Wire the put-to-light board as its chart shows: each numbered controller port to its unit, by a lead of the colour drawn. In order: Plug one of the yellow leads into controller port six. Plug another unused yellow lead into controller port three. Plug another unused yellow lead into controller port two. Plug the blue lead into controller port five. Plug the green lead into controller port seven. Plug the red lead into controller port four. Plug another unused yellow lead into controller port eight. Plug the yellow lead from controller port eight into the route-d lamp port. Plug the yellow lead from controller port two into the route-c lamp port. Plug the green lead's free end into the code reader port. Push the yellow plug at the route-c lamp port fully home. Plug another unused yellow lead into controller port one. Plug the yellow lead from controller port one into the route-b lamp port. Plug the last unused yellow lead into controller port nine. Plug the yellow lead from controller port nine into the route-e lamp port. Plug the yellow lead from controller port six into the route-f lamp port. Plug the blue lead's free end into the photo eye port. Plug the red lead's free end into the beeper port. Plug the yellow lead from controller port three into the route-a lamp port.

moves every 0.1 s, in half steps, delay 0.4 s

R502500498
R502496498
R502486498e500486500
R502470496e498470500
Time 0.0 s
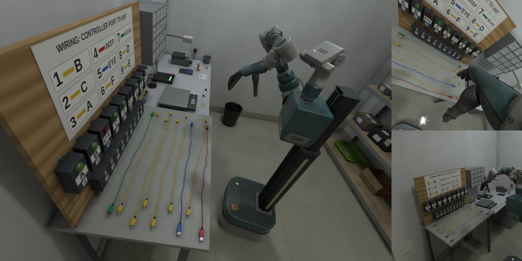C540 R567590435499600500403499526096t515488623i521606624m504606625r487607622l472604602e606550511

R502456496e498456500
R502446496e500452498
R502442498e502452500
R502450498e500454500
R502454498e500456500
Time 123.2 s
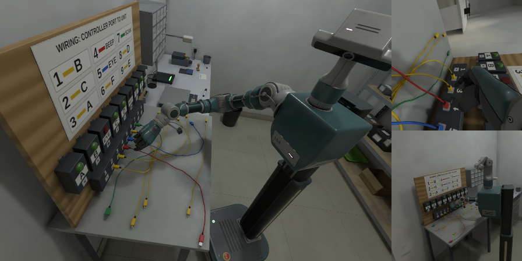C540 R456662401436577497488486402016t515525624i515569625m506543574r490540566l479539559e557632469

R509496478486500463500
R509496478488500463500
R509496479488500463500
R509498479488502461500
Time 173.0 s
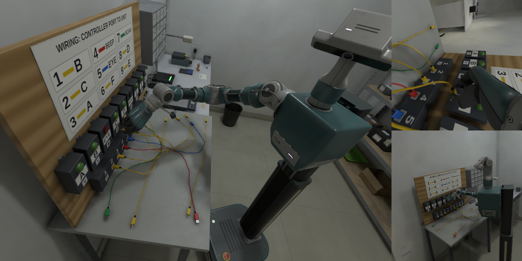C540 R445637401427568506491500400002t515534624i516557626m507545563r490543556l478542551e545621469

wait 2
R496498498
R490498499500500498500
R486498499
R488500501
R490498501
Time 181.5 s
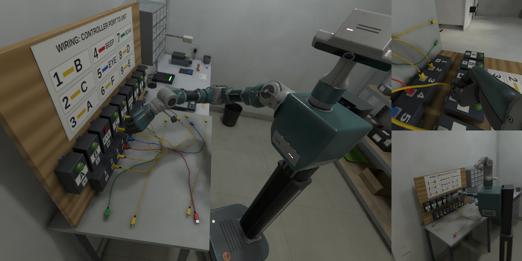C540 R446637401419558505493499400000t516538624i516556624m507543567r490541560l478540555e549622471

Rt500502500i500498500m500500502r500500502l500500501
Rm500500502r500500502l500500501
Rt500503500i500497500m500500503
Rt500505500i500495500
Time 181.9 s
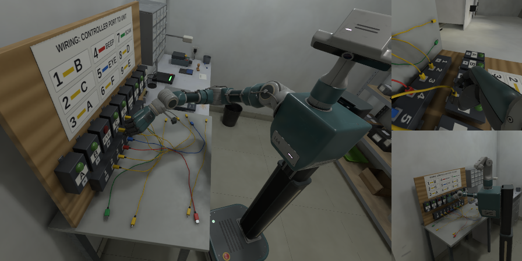C540 R446638401418557506492499400012t515528625i515566625m507543570r490541563l478539558e550623471

Rt500505500i500495500
Rt500505500i501495500
Rt500504499i501495499
Rt501513495i502487495m500500498r500500498l501500499
Rt502522491i504479491m500500497r500500497l501500497
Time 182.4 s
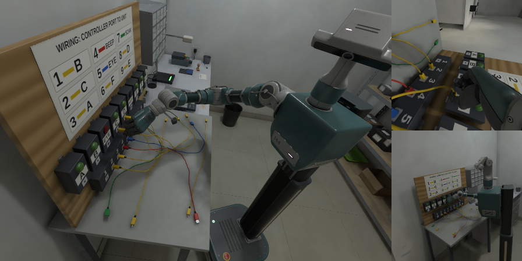C540 R446638401418556506492499400005t515533625i515562626m506543574r490541566l478540559e550623471

Rt503527487i505475487m500500497
Rt503526488i505476488m500500497r500500497
Rm500500497r500500497l500500498
Rt503522490i504479490m500500497l501501498
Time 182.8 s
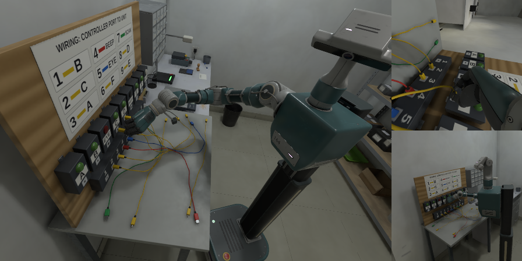C540 R446638401418556506492499400000t515538623i516555624m506543573r490541565l479540559e550623471

R500498498t502514495i503486495m500500497r500500497l501501498
R496496500t501509497i501491497m500500497l500501498
R494496500t501508498i501492497m500500497r499501497l500500498
R492496502t500510497i500491496m500500497l500500498
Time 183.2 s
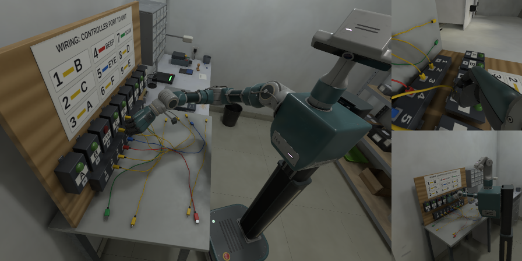C540 R446638401418556506492499400000t515539623i516555624m506544569r490541561l479540555e550623471

R492496502i501490497m500500497r500501498l500501498
R492496502t500512496i501489496m500501498r500501498
Rt500514495i502487495m500501498
Rt501515495r499501499
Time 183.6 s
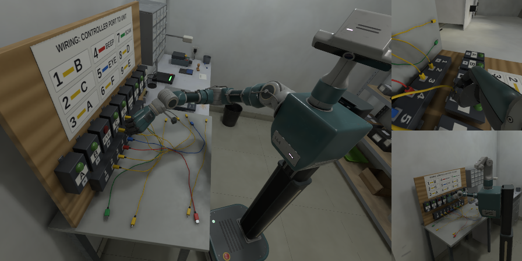C540 R446638401418557506492499400000t516538624i517555624m506544565r490541558l479541553e549623471

Rt500514495i502488495
Rt500512496i502490496r500501500
Rt500514495i502488495
R488498503t502523490i504479490m500500501
R486500503t503527487i505475487
R484500505
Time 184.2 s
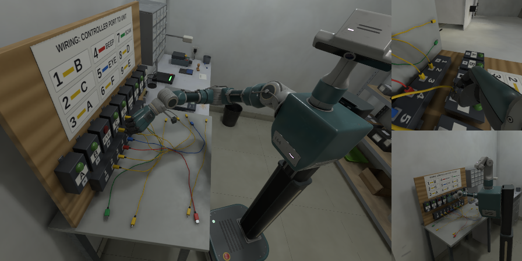C540 R446637401418557506492499400000t516538624i517554624m506545563r490543556l478542551e549622471

R480500505m500500499
R480498505502502502500t502526488
hold
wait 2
R492500502500500502500t501523489i504478489m500500501
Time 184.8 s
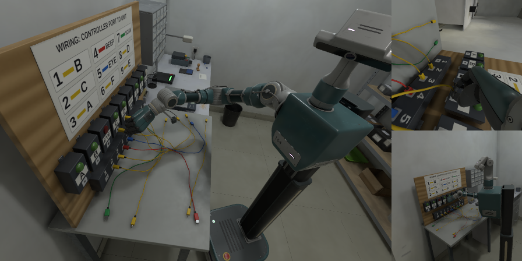C540 R445637401418557505493499400000t517540623i517554624m506545563r490543556l478542551e548622470

R500498498500500500500t500511496i502490496m500500504r500500503l501499503
R502500496t498496500i499504500m500499510r500499504l501498507
Rt498491501i498509501m500500507r500498508l500499505
R504500498t498490501i498510501m500500504l500499503
R508502498500502502500t498490501i498509501m500500502l500500502
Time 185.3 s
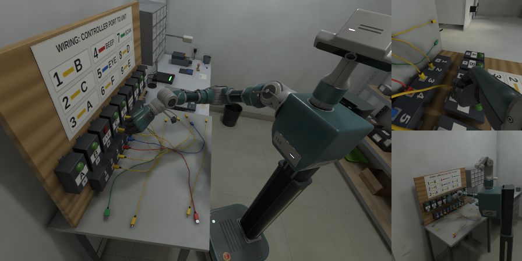C540 R445637401418557505493499400000t517539623i517554624m507545563r490543556l478542551e549622471

Ri500503501m500500502r500500502
R508500498500500502500t500499500r500500502l500500502
Rt500502500i500499500m500500502
hold
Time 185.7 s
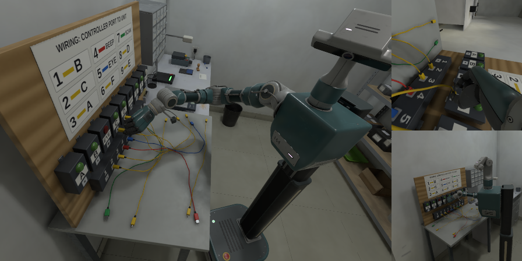C540 R445638401418557506493499400007t515531624i515563625m507544571r490541564l479540557e549622471

Rt500503500i500495499l500499501
Rt500505500i500494500
R502498500i501495500
Rt500505500i500496500
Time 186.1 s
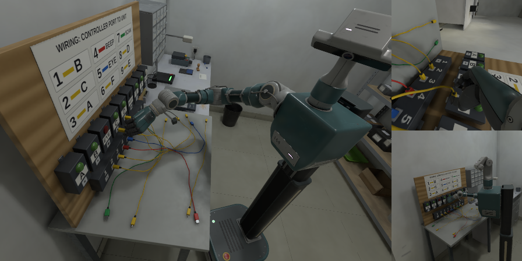C540 R446638401418557506492499400010t515529624i515564626m507544574r490541566l478540559e550623471

Rt500501500i500498500l501500500
Rt501507498i501491498m500500499r500500499l501500499
Rt500502500i500499500m499500500r500499500l501500500
Rt501507498i501493498r500500499l500500499
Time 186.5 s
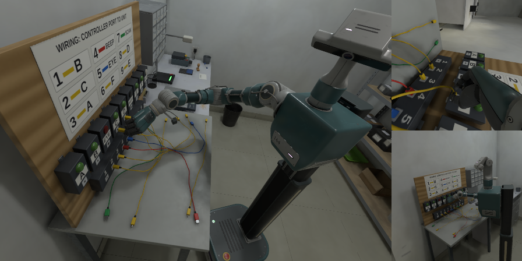C540 R446638401418557506492499400002t515534624i516559626m507544574r490541566l478539560e550622471

Rt501514495i502487494m500500497r500500497l500500498
Rt502515495i503485494l501500497
Rt501512496i502488495r500500497
Rt501511496i502489496m500500497r500500497l501501497
Rt501506498i501494498m500500497
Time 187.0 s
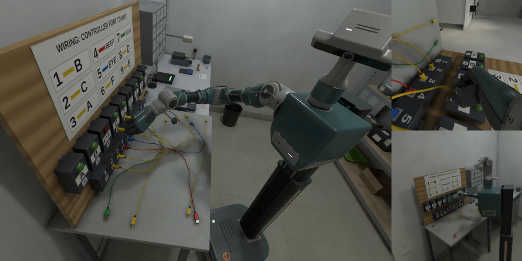C540 R446638401418557506492499400000t515537624i516555625m506544574r490540566l479539559e550622471

R502496498t500503499i500497499m500500497r500500497l500500498
R500496498t500502499i500497499m500500497r500501498l500501498
R498496498
R496496500m500499500l500501500
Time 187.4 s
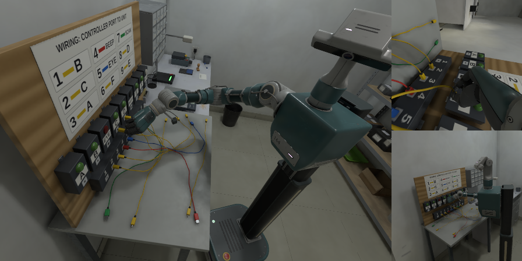C540 R446638401418557506492499400000t515538624i517554625m506544569r490540561l479540555e550622471

R494496502t500505499i501495499m500500501
R494498502t500509498i501492497m500500499r499501499l500501500
R494498502t501512497i502489496m500501498r499501498l500501498
Rm500500497
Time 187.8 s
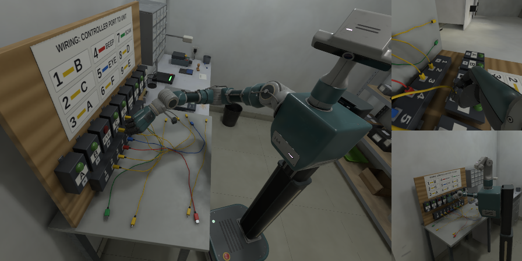C540 R446637401418557506492499400000t516536624i516554625m506544567r491541559l479540553e549622471

Rt500510497i501492497m500500497r500501498l500500498
Rt500507498i501494498m500500498r500501498
Rt499505499i500495499r500501499
Rt499503499i500497499m500500501r500500501l500500501
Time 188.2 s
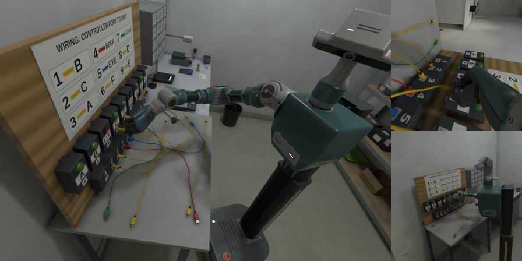C540 R446637401418557506492499400000t516537624i517554625m506545565r490542558l478542552e549622471

Rt499503499i500498499m500500503r500499502l501499502
Rt499505499i500496499m500499504r500499504l501499503
R492498502t500514495i502488495
R488498501t501524490i504478490m500500501r500500501l500500501
R486500501t502529487i505474486m500501498r500501498l500501499
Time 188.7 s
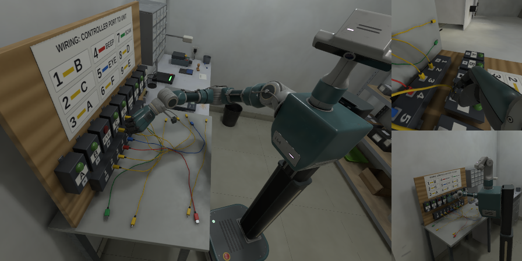C540 R446637401418557506492499400000t516537624i517553625m507544564r490543557l478541552e549622471

R484500503m500500497l500501498
R482500503t502528487m500500497r500501497
R480500503i505474486m500501498l500501498
Ri504475487m500501498r500500498
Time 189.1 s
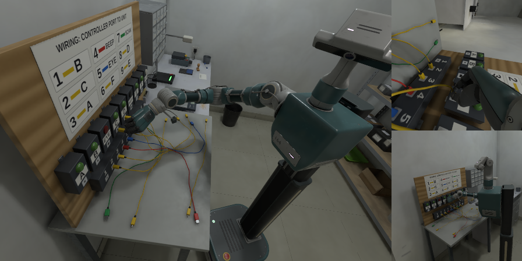C540 R445637401418557506493499400000t517538624i517552625m507544567r490542560l479540554e549622470

R480500505t500521491i503480490
Rt499516494i502485494m500500501r499500500l501499500
Rt498510497i501491497m500499502r500499502l501499501
Rt498505498i500495498m500499504r500499503l501499503
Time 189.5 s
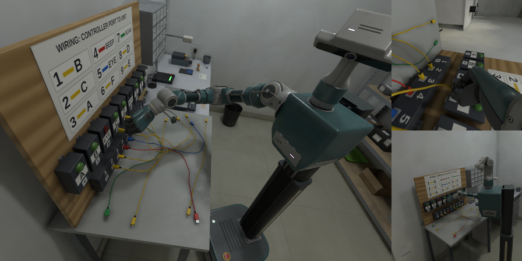C540 R445637401418557505493499400000t518539624i517552625m507545564r490543557l478542552e548622470

hold
R482500505t498506498m500500504
R490498503t498501500i500501500m500499503r500500502l501499502
R500498500500500500500t498492501i499511501m500500505r500500503l501499504
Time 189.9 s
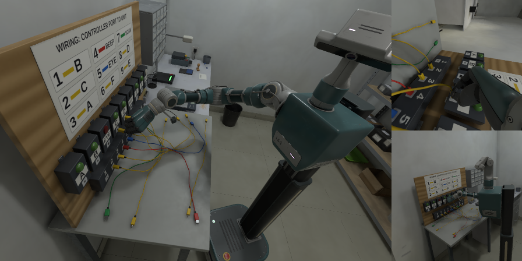C540 R445637400418557505493499400000t518539624i517551625m507545564r490542557l478541552e548622470

R502498498t497486501i498517501m500500506r500501504l500500503
Rt497484501i498518501l500500503
Rt498487500r500500502
R508494498t500495500i500504500
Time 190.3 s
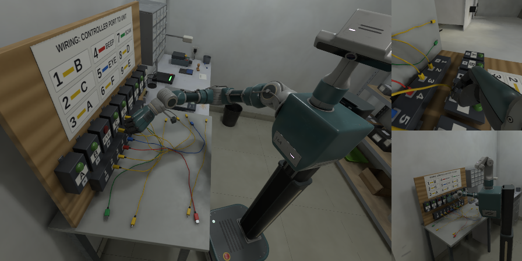C540 R445637401418557505493499400000t518539624i517552624m507543569r490542560l479540555e549622471

R520480497t500500499l500499501
R530466496500500500500t500502500r500499501
R539454488498502496500e507492510
R543454478493506490500
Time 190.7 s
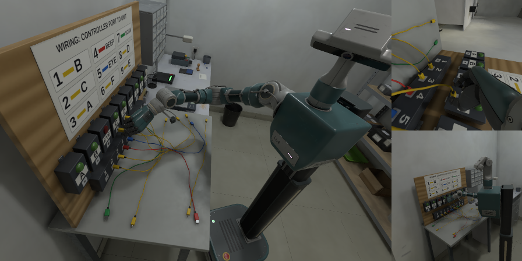C540 R445637400418558505493499400019t515523625i515570626m507544574r490542564l479540558e548622471

R534470460485514483500r500499501
R521490449481520477500
R513506443479520475500
R511508443479520473500
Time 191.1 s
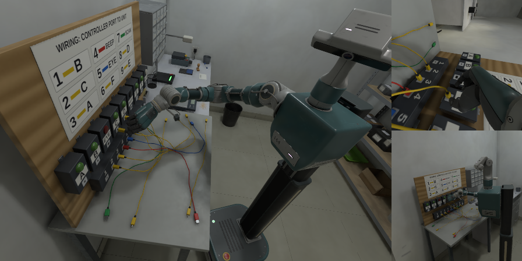C540 R451630399419559505492498400018t515524624i515570625m507544575r490541565l479539559e550620472

R511514447479522473500
R511520451481522473500
R512526453481522473500
R508530456481522473500
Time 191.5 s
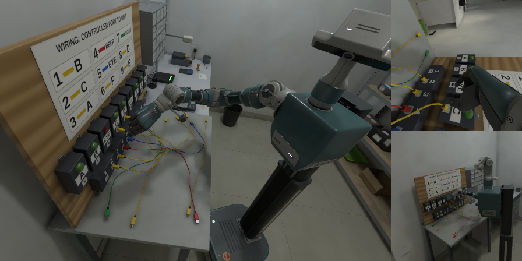C540 R455629389430572506478487403018t515524625i515570625m507544575r490540566l479539559e545627463

R506532458481522473500
R504534458479522475500
R502534458479522475500
R500536458479524475500
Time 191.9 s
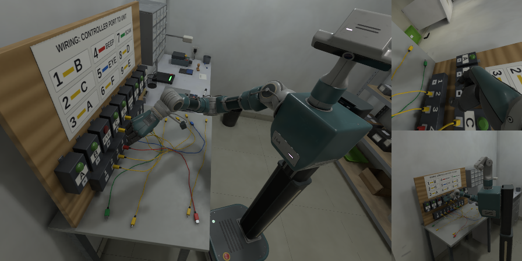C540 R458634379447585504460479411018t515524625i515570625m507544575r490540566l479539559e541633453

R496536458479524477500
R494538458479524479500
R492536458477524479500
R492536460477526479500
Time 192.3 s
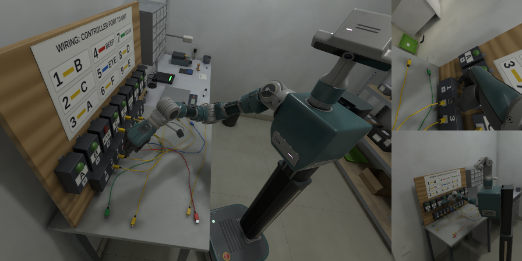C540 R458642371464593498443476422018t515524625i515570625m507544575r490540566l479539559e540639443

R490536460477526481500
R486536461475526481500
R484536461475526481500
R484538461475526483500
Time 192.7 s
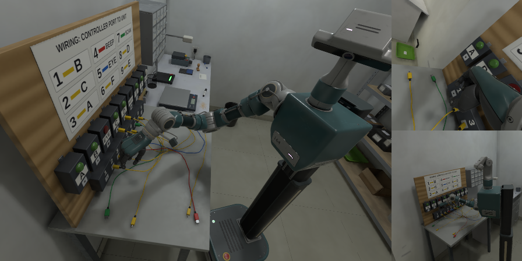C540 R457649363477597489429475435018t515524625i515570625m507544575r490540566l479539559e541643435

R484538461475524483500
R486538461475524481500
R486538461475524481500
R488538461475524481500e498502470
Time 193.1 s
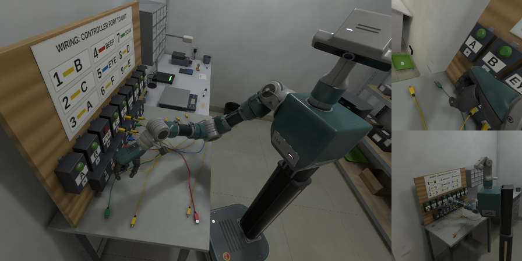C540 R454658353489596473413477456018t515524625i515570625m507544575r490540566l479539559e543648422

R490538462477522479500e491496486
R490536468477522479500e488492493
R493534478479520483500e492494498
R499534488483516485500e494496506
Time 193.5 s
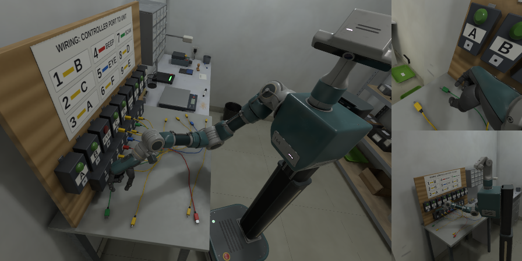C540 R451666345495591458405483475018t515524625i515570625m507544575r490540566l479539559e545650414

R502526498489510489500e498498504
R502516500494506492500e500500498
R502510500496504496500
hold
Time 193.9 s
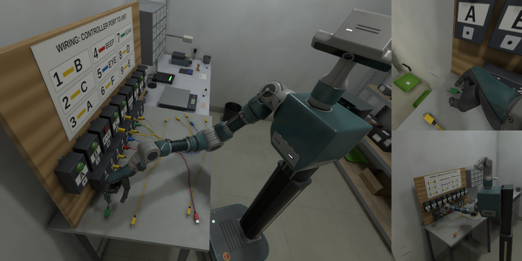C540 R449674339500583445401494491018t515524625i515570625m507544575r490540566l479539559e543649413

R502502500498502500500
hold
hold
R502500498500500500500
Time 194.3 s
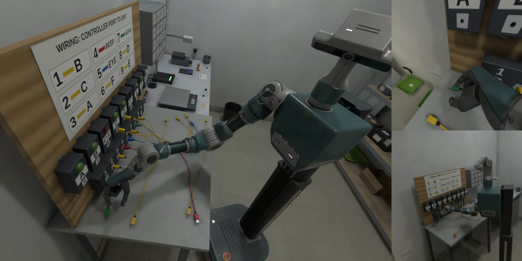C540 R449677339502580441400499495018t515524625i515570625m507544575r490540566l479539559e544650413

hold
hold
hold
R494506496503502510500
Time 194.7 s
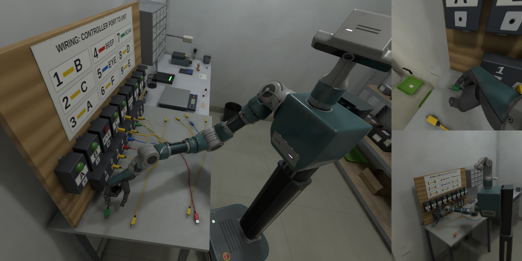C540 R449677339502580440400499496018t515524625i515570625m507544575r490540566l479539559e544650413

R484516495503504520500
R478526491503506526500e504502496
R476528491503506528500e498498498
R478530493505504526500e500498494
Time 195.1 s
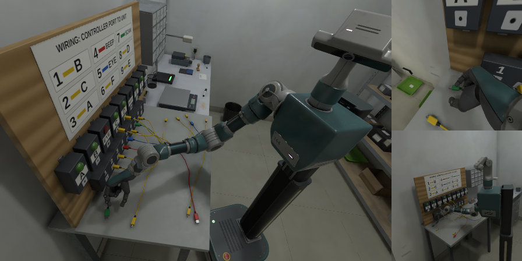C540 R449678338500580440400497496018t515524625i515570625m507544575r490540566l479539559e544650413

R486532495503502518500
R498528498500496502500
R508522502499488486500e479484513
R514510505499482478500
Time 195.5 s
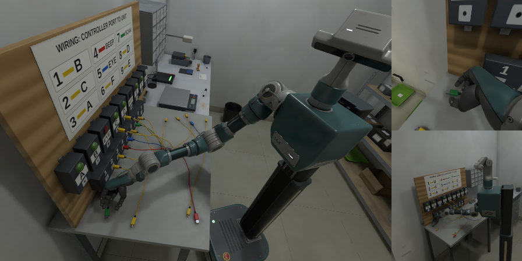C540 R443684337484580443402479499018t515524625i515570625m507544575r490540566l479539559e545650412

R520504505499480474500
R518502505499484478500t500499500
R514500501499488482500t499498500
R510498499499492488500
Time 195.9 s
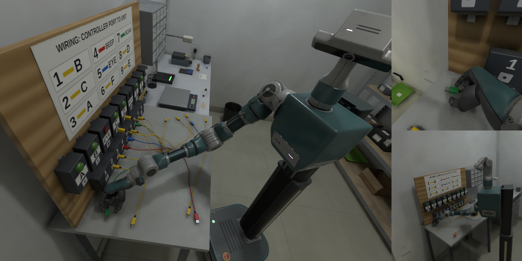C540 R443688337492581441401485493017t515525624i515571626m507544575r490540566l479539559e541648413

R508498500500494494500
hold
R504498500500498498500
hold
